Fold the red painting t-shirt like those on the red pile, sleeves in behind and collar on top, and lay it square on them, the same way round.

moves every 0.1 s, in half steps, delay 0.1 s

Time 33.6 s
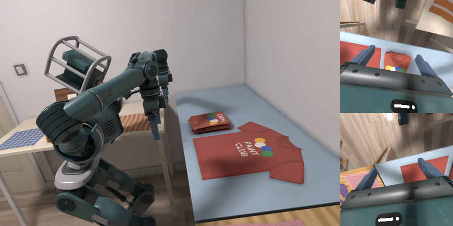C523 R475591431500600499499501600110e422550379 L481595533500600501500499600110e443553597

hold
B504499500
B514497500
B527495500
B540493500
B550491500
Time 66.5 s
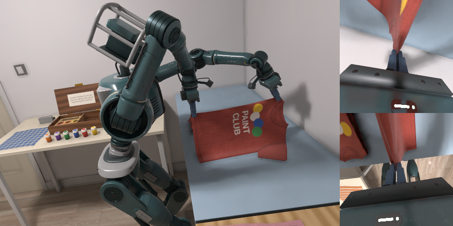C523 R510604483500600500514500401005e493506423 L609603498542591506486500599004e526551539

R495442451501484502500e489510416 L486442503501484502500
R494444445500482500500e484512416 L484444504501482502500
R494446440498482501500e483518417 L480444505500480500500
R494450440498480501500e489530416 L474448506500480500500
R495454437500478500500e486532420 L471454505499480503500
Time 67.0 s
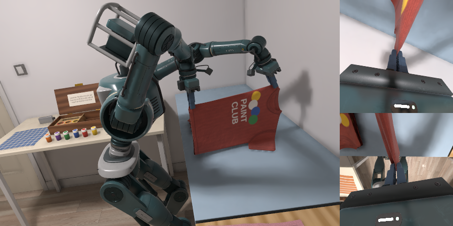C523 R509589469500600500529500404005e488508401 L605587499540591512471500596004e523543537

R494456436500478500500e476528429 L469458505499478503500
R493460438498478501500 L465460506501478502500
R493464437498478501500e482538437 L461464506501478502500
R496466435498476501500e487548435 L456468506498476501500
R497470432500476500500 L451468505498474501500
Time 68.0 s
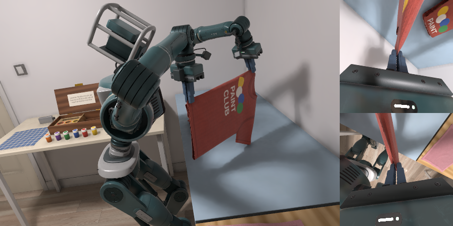C523 R507568433500600500568500426005e476530366 L580567502529592526433500574004e514527543

R494488445498474501500 L427486506499474503500
R494490449498474501500 L424488505499474503500
R496490453500474500500e479526481 L421492504499474503500
R498490456499474498500 L421492504498474501500
R495492460499474498500 L417492504498474501500
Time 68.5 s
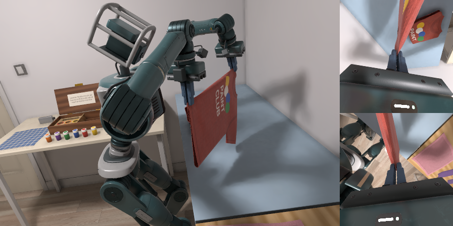C523 R506564417500600501585500447005e469541357 L558563503520593532415500553004e507518550

R495494464498474501500 L414494503499472503500e471476517
R497496468498474501500e478508491 L416496502497474504500e461466511
R499496471500474500500e468498494 L416496502497474504500e453460508
R497496477500476500500e470498495 L416498502498474501500e457468508
R499498480500476500500e477498498 L418498501498476501500e465478511
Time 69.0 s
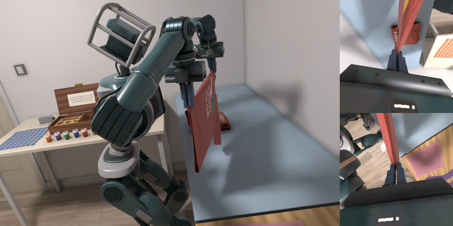C523 R505563409500600500595500468005e464543355 L537561504512593534406500533004e498511553

R499498485500478500500e481498498 L425498502499478503500e470482511
R499498489499482498500e486498498 L434498502499480503500e473484509
R498500492499484498500e488498499 L440500501498482501500
R499500494500484500500e493498499 L446500500498484501500e485494510
R500498496498486501500 L451498500498486501500e489496510
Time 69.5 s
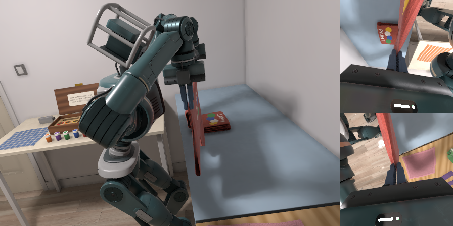C523 R505562405500600500599500488005e459543355 L516561504505594535401500512004e489506557

R501500497498488501500 L460498500500488500500
R499500498500490500500 L467500501500490500500
R499500498500492500500 L473502500501492502500
R500500500500494500500 L479500499498492501500
L487500500
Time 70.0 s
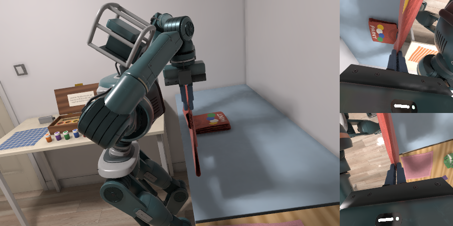C523 R504562404500600500600500497005e459543354 L506561504501594535400500503004e486505558

R500500500500498500500 L491500500500498500500
hold
hold
hold
R501502502 L501502502
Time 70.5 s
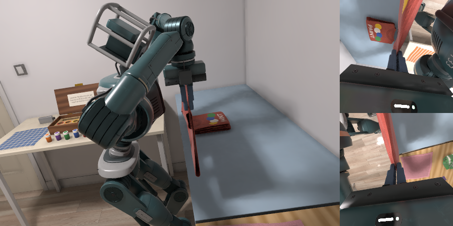C523 R504562404500600500600500499005e460543354 L504561504500594534400500501004e485504558

R503506501 L503506501
R506512499 L506512499
R511516499 L511516499
R515522499e511516495 L516522501
R520526499e518520495 L521526501
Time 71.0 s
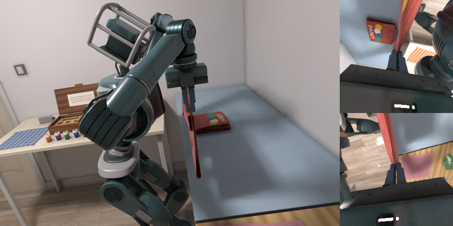C523 R506565404500600500600500499005e461545354 L506564504500594534400500501004e487505558

R527530500e518518495 L527532500
R532532502e519514497 L531534500
R540536500 L538536501
R547536499 L546536502
R549536500 L549538500e526516489
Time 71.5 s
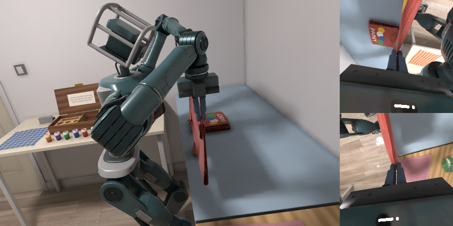C523 R514573404500600500600500500005e465548354 L513572504500594535400500501004e492508556

R549538500 L549538500e525514487
R549540500 L547540501
R547540499 L547540501
R545540500 L545542500
R545542500 L545542500
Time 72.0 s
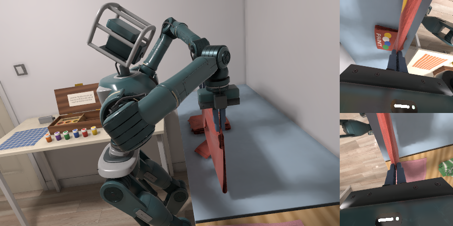C523 R527584404499600500600501500005e472547355 L527583504500594534400500500004e501513554

R545542500 L545542500
R545544500 L543544501
R542544499499502498500e524494512 L542544499
R542544499 L542544499e523524484
R545542500 L543544501e521524485
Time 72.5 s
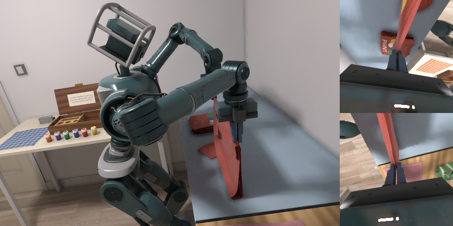C523 R539597404499600499600501500005e479546358 L539595504500594534400500500004e509521550

R544542498 L543544501
R542542499 L543544501
R542544499e534522510 L542544499
R542544499 L542546499
R542546499 L542546499
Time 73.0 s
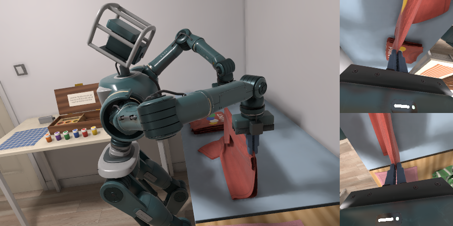C523 R552610404500600500600500499005e490549363 L552608504500594534400500500004e517531545

R543544501 L541546502
R542544499 L541546502
R544544498 L543546501
R542544499 L542546499e523552493
R542544499 L540546500e521552492
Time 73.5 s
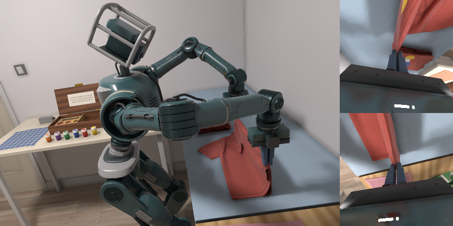C523 R562621404500600500600500500005e498552367 L562620504500594534400500500004e521539542

R542546499 L543546501e517550485
R542544499 L542544499
R545542500 L542544499499502498500e513550482
R545542500 L545544500e512556483
R542542499 L545542500e511560477
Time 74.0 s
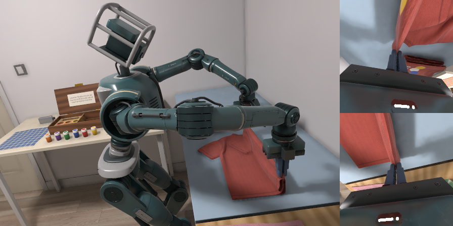C523 R574634404499600500600501500005e507558374 L574632504500594534400500501004e526554537

R539538498 L540538500
R538534499 L536534500
R533528499 L531530500
R527524500 L527526500
R522518500499500498500 L522520500
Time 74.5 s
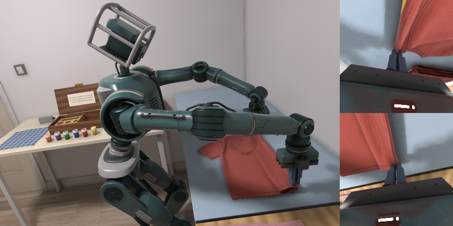C523 R585645404499600500600501500005e516566385 L585643505500594534400500501004e527570528

R517516498 L518514500e496536479
R511510499 L511510499
R507506501 L507506501
L503502501502500499500
hold
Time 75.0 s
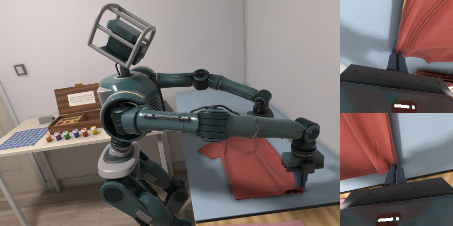C523 R588648404500600500600500500005e518569387 L588647504500594534400500501004e527576525

hold
hold
R502500499500500500510 L502498499500500500512
R504500498500500500521 L504498500500500500523
R506498499 L506500499
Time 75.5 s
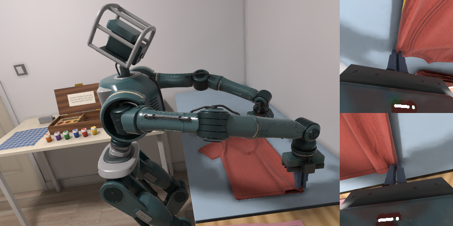C523 R589648404500600500600500500010e518569388 L588647505500594535400500501006e527576524

R507498501500500500516 L506500499500500500520
R505498502 L506498499
R505498502 L507498501
R507498501 L507496501
R506496499 L506496499
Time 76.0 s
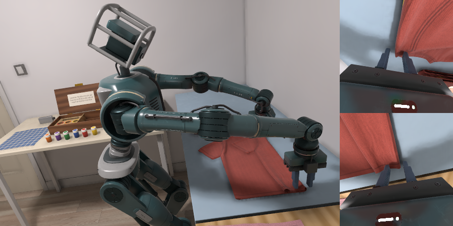C523 R590647404500600500600500499035e519570389 L590646505500594534400500501035e526578521

R504492500 L504492498
R504486500 L504488500
R503482501 L505482502
R502478499 L502478499
R497474499 L497472499
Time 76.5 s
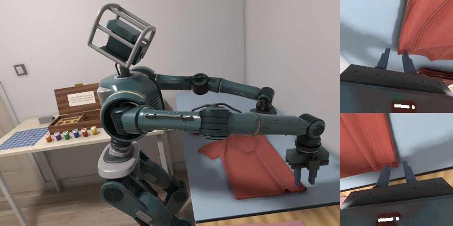C523 R591644404500600500600500500035e520568390 L591643504500594534400500501035e525578518

R496472500 L496472500
R496482500 L496482502
hold
R500500500
hold
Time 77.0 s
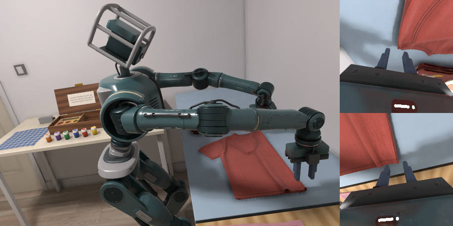C523 R591640404500600500600500499035e519566389 L591638504500594534400500501035e526573522

R498500501500500500495 L498500501500500500495
R498500501 L495498498
R496498500e498492496 L492496497497500499500
R489494501e493486490 L487492496
R484492499e490484485 L479490495496498500500
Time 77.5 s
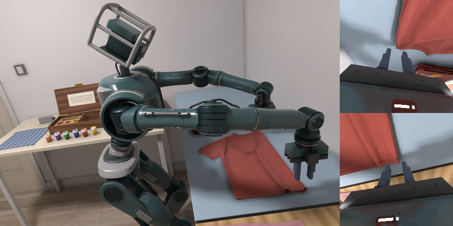C523 R590639404500600500600500499030e519565388 L590637504501594534400500501030e527571524

R478490500 L470486489494498501500
R473488500 L461482489494500501500
R466488499 L451484487494500501500
R460490500501498502500 L442486482492498502500
R455494500 L436490479490498503500
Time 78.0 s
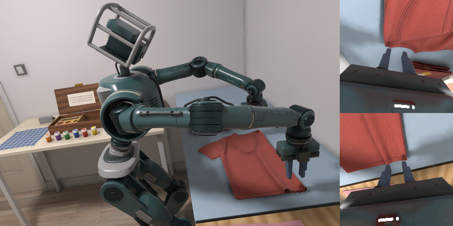C523 R583636404500600500600500500030e514561382 L579634501501596529400500500030e528562535

R451498500 L431496479489500501500
R446500500 L426500477489500501500
R445502501 L422502474489500501500
R442502500 L419502474489500501500
R442504500 L417502473489500501500
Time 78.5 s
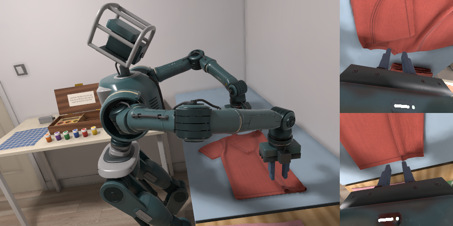C523 R569636404500600500600500501030e505558372 L559633494501598519400501500030e526555546

R442504500 L417504473490500503500
R442504500e461510466 L419504474490500503500e495484507
R444504499e462512470 L423504476489500501500
R448506499e464512473 L426504477489500501500
R455508500e470506480 L435508481490500503500
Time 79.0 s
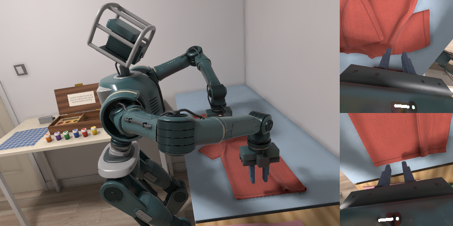C523 R553636404500600500600500500030e494559363 L537634487501600509400501500030e525550550

R458512501 L440512483492500502500
R462516501 L444518483494500501500
R464518500 L450524485494500501500
R470520499 L457526490
R476520501 L462524492496500502500
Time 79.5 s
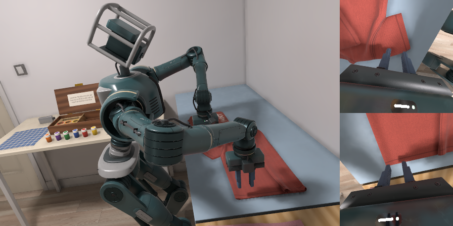C523 R541641404500600500600500500030e486562358 L521639483500600503400500500030e525551549

R482516500e489518492 L471520492496500500500
R487514500e489518492 L479516495
R491510500 L487512497498500501500
R496504500 L493508499
R497502499
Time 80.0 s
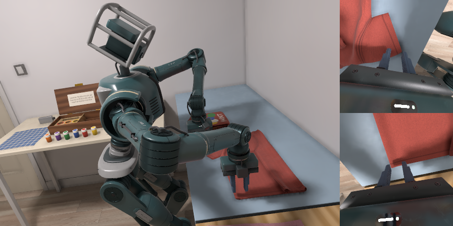C523 R538644404500600500600500500030e484565356 L516643481500600500400500500030e526553547

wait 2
L500500500
hold
R503502501 L502502499
R503504501 L503506501
R504510500 L505510502
R506514499 L507514501
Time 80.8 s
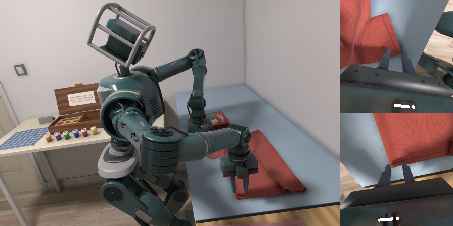C523 R538645404500600500600500500030e485565356 L516644481500600500400500500030e526554547

R504516500 L505516502
R503518501 L504516500
R503518501 L502518499
R502518499 L502518499
R502514499 L500516500
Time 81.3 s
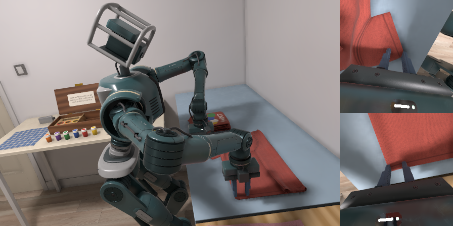C523 R539649404500600500600500500030e486566357 L518648481500600500400500500030e527557546

R500510500 L500510500
R500506500 L500510500
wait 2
L500508500
R500506500500500500492 L500506500500500500492
hold
